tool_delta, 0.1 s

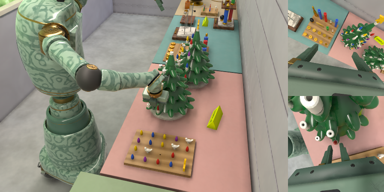R 59 796 999, 11 95 30, 94 0 -34, 23. L 100 497 1592, 50 87 -1, 0 -1 -100, 110. Base. Camera 901, 0 59 81, 100 1 0

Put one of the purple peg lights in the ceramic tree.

R478498482496500513500 L500500500 B500500500
